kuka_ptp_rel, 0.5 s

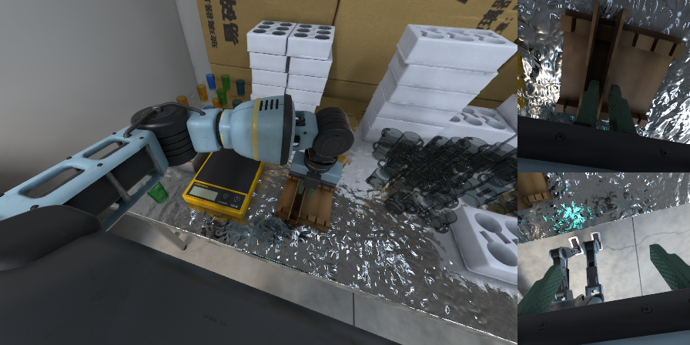R joints 155 61 -81 128 -52 108 -105, 327 -257 324, 0 0 -100, 0 -100 0, 110. L joints 112 8 -86 87 80 -93 75, 498 -24 57, 0 1 -100, -6 -100 -1, 14. Torso joints 340. Base. Head 18 52. Camera 208 23 473, 59 19 -79, 30 -95 0

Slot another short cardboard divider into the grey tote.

L: PTP_REL {A1 -0.47, A2 -0.06, A3 -0.26, A4 -0.27, A5 -0.45, A6 0.38, A7 -0.17}
L: GRIP(0.0)
